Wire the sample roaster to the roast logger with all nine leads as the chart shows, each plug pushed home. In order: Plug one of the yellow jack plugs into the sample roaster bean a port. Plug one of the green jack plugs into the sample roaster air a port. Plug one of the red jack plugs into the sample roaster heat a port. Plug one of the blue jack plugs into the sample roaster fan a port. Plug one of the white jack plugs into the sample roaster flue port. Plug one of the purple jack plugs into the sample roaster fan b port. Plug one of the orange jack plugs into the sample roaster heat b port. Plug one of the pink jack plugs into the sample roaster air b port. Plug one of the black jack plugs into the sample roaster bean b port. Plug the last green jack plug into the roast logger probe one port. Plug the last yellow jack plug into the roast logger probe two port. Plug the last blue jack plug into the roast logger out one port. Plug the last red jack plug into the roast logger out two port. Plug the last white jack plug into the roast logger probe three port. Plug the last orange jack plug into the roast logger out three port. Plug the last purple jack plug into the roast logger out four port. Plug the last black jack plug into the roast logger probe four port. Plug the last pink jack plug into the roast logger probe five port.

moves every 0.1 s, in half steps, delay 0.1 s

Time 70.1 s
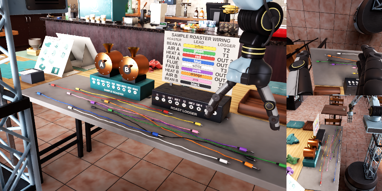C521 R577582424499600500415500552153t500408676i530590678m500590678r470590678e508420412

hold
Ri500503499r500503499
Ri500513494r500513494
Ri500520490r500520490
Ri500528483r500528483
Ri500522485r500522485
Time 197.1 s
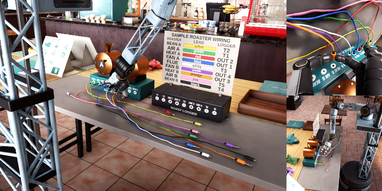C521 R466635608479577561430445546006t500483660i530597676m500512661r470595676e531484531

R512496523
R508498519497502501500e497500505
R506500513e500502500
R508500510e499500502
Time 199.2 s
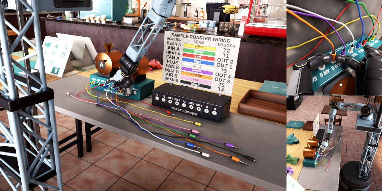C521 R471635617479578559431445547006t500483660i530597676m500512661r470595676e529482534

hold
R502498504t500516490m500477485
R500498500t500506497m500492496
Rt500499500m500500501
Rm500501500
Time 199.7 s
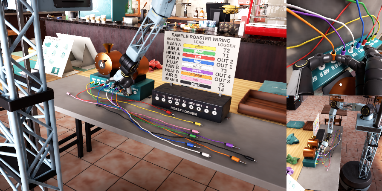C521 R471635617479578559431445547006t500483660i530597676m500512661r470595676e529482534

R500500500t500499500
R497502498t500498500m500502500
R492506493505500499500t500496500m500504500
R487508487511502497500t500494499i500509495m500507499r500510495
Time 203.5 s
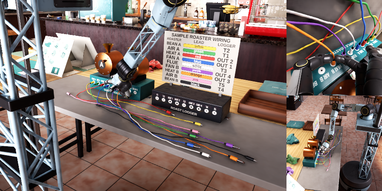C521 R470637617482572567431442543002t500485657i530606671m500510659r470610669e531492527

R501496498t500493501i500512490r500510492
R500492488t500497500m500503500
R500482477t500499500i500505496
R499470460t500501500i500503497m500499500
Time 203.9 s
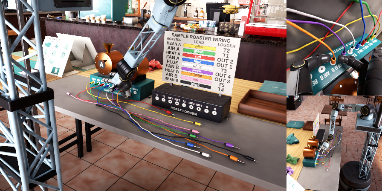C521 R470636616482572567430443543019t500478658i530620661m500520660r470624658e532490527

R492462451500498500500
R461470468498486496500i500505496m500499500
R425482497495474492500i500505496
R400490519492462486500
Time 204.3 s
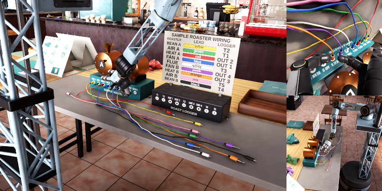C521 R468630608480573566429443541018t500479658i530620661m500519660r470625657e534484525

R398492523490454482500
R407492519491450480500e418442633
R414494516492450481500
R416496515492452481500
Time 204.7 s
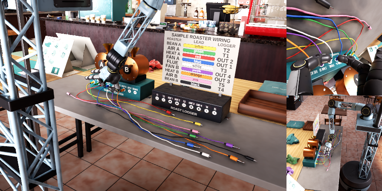C521 R448628611471578555414454520017t500479658i530624657m500519660r470625657e521473550

R418496516495450481500
R420498517496450479500
R421498516498452480500
R421500516501452479500
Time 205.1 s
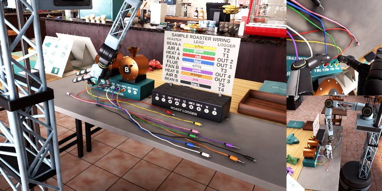C521 R432628614465584541406466490017t500479658i530625657m500519660r470625657e501464572

R417502514502452480500
R412502515502452480500e368472573
R409504516504452481500
R406504516506456482500
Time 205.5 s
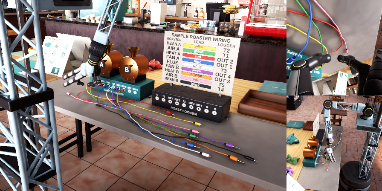C521 R416629617465588530412479458017t500479658i530625657m500519660r470625657e477457589

R409504516508462484500
R424506510504472489500
R447506508504482493500
R474502505502492497500
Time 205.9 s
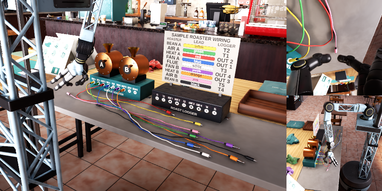C521 R398630620466591525425490435017t500479658i530625657m500519660r470625657e450455598

hold
hold
hold
hold
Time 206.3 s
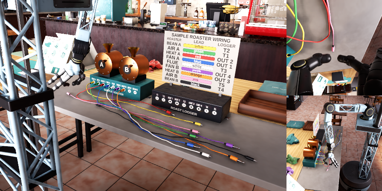C521 R394630621467591524427492432017t500479658i530625657m500519660r470625657e445454600

hold
R491522507
R484544516
R476566521
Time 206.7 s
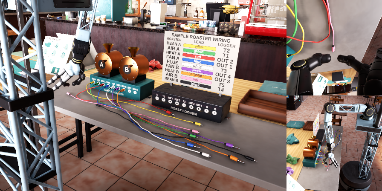C521 R394631621467591525427492432017t500479658i530625657m500519660r470625657e444455600

R478568522
R485556514
R490536508e505540499
R496516502e508520498
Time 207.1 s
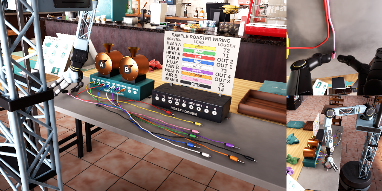C521 R390644625467591524427491432017t500479658i530625657m500519660r470625657e441468601

Re503510499
hold
hold
Rt500503500m500496500
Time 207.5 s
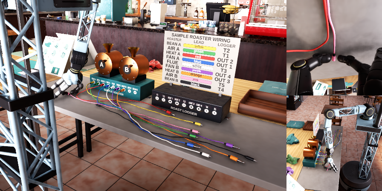C521 R389646625467591524427492432017t500479658i530625657m500519660r470625657e442471601

Rt500505500m500495500
R500500500m500495500
Rt500504500m500495500
Rt500503500m500495500
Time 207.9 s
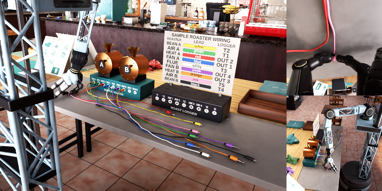C521 R389646625467591524427492432009t500482658i530625657m500515660r470625657e442471601

Rt500504500m500495500
Rt500504500m500495500
Rt500502497i500499501m500494496r500498501
Rt500506495i500495504m500488492r500495504
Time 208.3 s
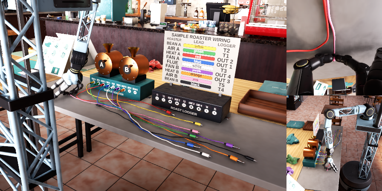C521 R389646625467591524427492432004t500485659i530625657m500512661r470625657e442471601

Rt500509493i500492506m500483488r500493506
Ri500493506r500492506
Rt500511493i500492506m500482489r500492506
Ri500492506r500492506
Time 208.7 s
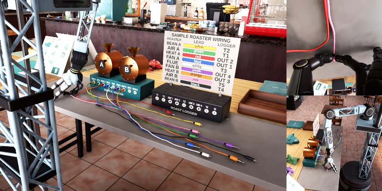C521 R389646625467591524427492432004t500484658i530618663m500511660r470618663e442471601

Ri500492506r500492505
Ri500492505r500492505
Ri500492505r500492505
Ri500492505r500492505
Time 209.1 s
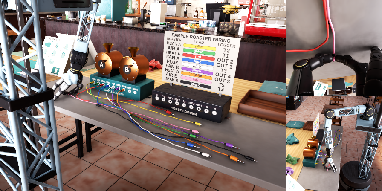C521 R389646625467591524427491432004t500484658i530614666m500511661r470608669e442471601

R502500501t500513492i500492505m500480487r500492505
R502488501t500515491i500492505m500477485r500494503
R502470501i500492505m500477484
R502446501t500516490i500492505m500476484
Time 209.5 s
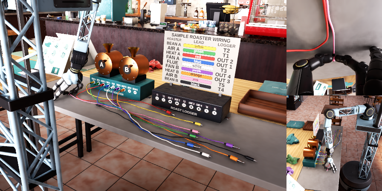C521 R389645625466591524427491432004t500484658i530609669m500511661r470599675e443470601

R505430499502502501500i500492504r500498501
R539434486498512503500
R579448473493524508500
R611456462490538513500i500495502r500498500e611460466
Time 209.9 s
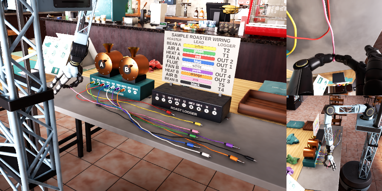C521 R392633625467591525425491434004t500484659i530599674m500511661r470596676e444458600

R622458459490548517500e603458464
R618462459490554520500e595464461
R611470462490556520500e595474459
R609480462493554519500e598488453
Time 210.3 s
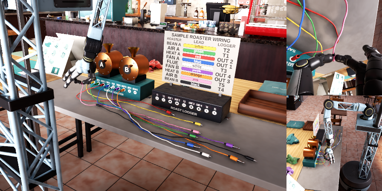C521 R414625617466589530410479461004t500484659i530595676m500511661r470594676e464450593

R605484465495554520500e608500444
R601492463498552520500e601508444
R603500464499552521500e601514439
R604510462501552522500e591530441
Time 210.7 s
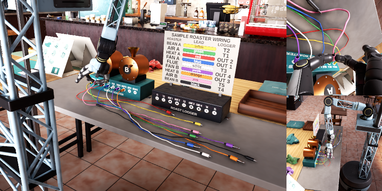C521 R433621611467586538406467494004t500484659i530595676m500511661r470594676e484448583

R611520462504556521500e597542432
R618530463507554520500e606554416
R623540466508550519500e610566402
R607548485506540513500e590564412
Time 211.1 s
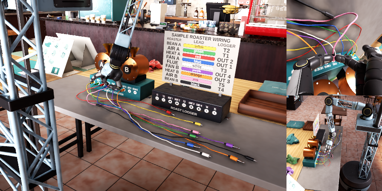C521 R457624603473581552418452531004t500484659i530595676m500511661r470594676e504456569

R583552510505528508500e558564439
R551542528504514505500
R530528527
R515508518501502498500
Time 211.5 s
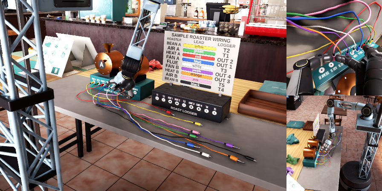C521 R475634603479577560430445546004t500484659i530595676m500511661r470594676e517468555

R505502508
hold
hold
hold
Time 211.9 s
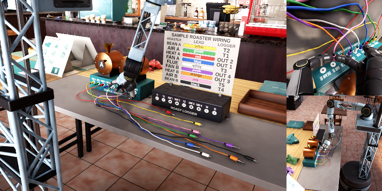C521 R477635605480577560430445546004t500484659i530595676m500511661r470594676e517469555

R502500504
R504500509503502499500
R506500513503504499500
R509498512
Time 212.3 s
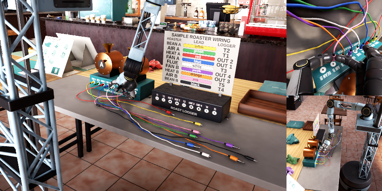C521 R477635606480577561430445546004t500484659i530595676m500511661r470594676e517469555

R509498512
R509500512
R507500511
R507500509
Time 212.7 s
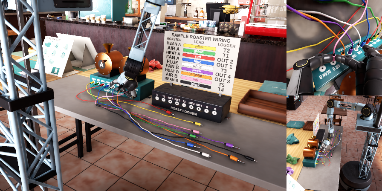C521 R479635609481576562431445546004t500484659i530595676m500511661r470594676e517470556

R504500505
hold
hold
hold
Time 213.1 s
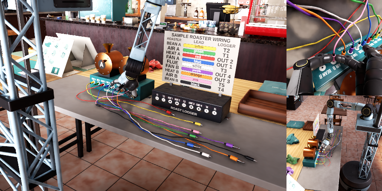C521 R480635610481576562431445547004t500484659i530595676m500511661r470594676e517470556

R501498503t500518487m500473480
R501498505m500472479
R505498508t500519487
R507500511
hold
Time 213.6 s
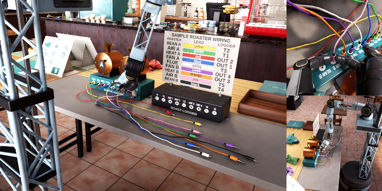C521 R480635610481576562431445547004t500484659i530595676m500511661r470594676e517469556

R503500507
hold
hold
R501498503t500510494m500484491
Rt500500501m500499500
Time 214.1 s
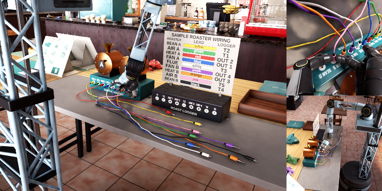C521 R480636611481576562431445547004t500484659i530595676m500511661r470594676e517470556

R499500502t500499500m500501500
R500500500
Rt500498500m500502500
R499500497t500498500i500502499m500502500r500502499
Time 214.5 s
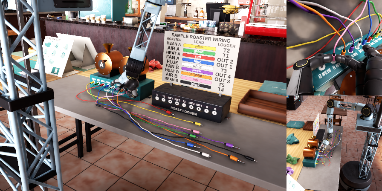C521 R480635611481576562431445547005t500484659i530595676m500512661r470594676e517469556

R495504497504500500500t500496499i500514493m500506499r500513493
R491508495509500501500t500496499i500517491m500506499r500517491
R488510493510500499500t500497499i500516490r500521488
R491508492510500499500i500516489r500514491
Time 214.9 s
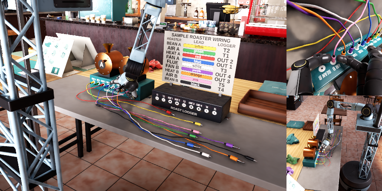C521 R479636610481574565431443544014t500480658i530608669m500517660r470608669e517472555

R491506495i500513490r500512491
Ri500510492r500508493
R500500500502502501500
R500500500t500502500m500498500r500503497
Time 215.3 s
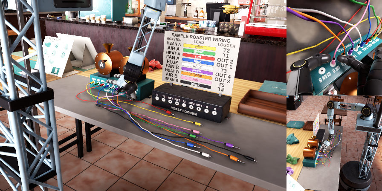C521 R478637609481572567430442542016t500479658i530623659m500519660r470623659e518475554

Rt500505500m500495500
Ri500501499
Rt500504500m500495500
Rt500504500m500495500
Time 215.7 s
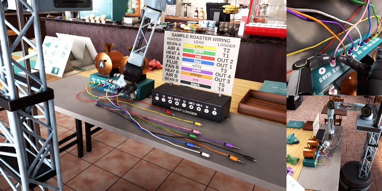C521 R478637610481571568431442543008t500483658i530624657m500514660r470624657e518475554

Rm500495500
Rt500504500m500495500
Rt500503498i500499501m500494497r500499501
Rt500510494i500494505m500483490r500496504
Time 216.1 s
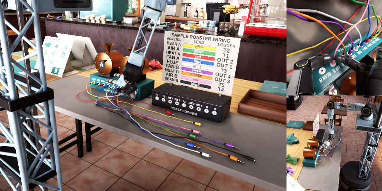C521 R478637609481571568431442543003t500485658i530625657m500511661r470624657e518475554

Rt500516489i500493506m500474481r500493506
Rt500518488i500492506m500472480r500492506
R504498505i500492506r500492506
R508498510t500517490i500492506m500475482r500492506
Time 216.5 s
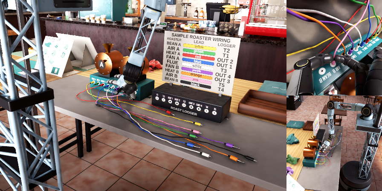C521 R478637610481572567431442543000t500486658i530617663m500509660r470617663e518475554

R510498515t500514492i500492505m500479486r500492505
R512498519t500515491i500492505m500476484r500492505
R515498521t500517489i500492505m500474481r500492505
R518496525i500492505m500473480r500492505
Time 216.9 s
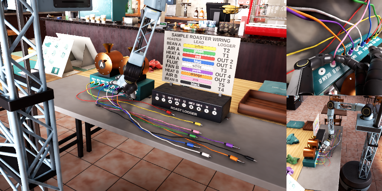C521 R478638610481572567431442543000t500486658i530607669m500509660r470608669e518475554

R516496524i500492505r500492505
Ri500492504r500491504
hold
hold
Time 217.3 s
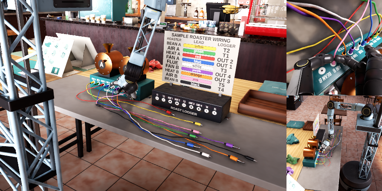C521 R479638611481572567431442543000t500487657i530598675m500509660r470597675e518475554

R506498510t500515490i500501499m500476483r500501500
R502496504t500506495i500513493m500488491r500512494
R502498501t500496500i500517490m500504499r500522487
R502498501t500493501i500522486m500510501r500521487
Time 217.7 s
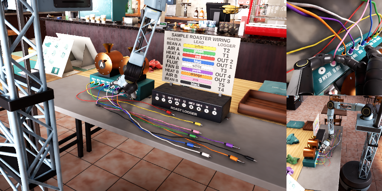C521 R479637611481572567431442543000t500486657i530603672m500510659r470602673e518475554

R502498501t500492501i500518487m500511501r500516489
R501498498r500511492
R501492491t500497500m500502500
R502482478i500502498
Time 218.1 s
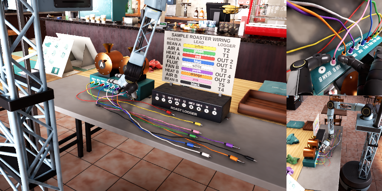C521 R479637611481571568431442543018t500479658i530623658m500520660r470623658e518475554

R500470461
R496462444498496499500t500501500
R481470449496482495500
R467484462494468490500
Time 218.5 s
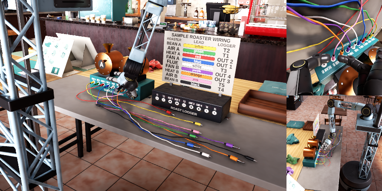C521 R479631602481572567430442542018t500478657i530624657m500519660r470624658e520470552

R456494472492456486500
R457496474491450483500e466466541
R462496477491448483500
R464498478492448481500
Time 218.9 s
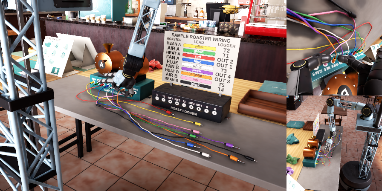C521 R470629596470577556415452521017t500479657i530624657m500519660r470624658e515463558

R467498480495448481500
R466498479495446481500
R468500479498448480500
R468500479500448481500
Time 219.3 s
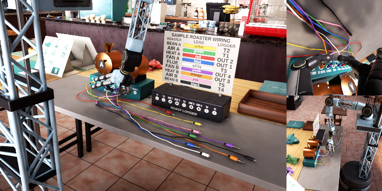C521 R464629591463583541407464489017t500479657i530624657m500519660r470624658e506457567

R466502479502448480500
R464502478502448480500
R463502476504448481500
R462502477506450482500
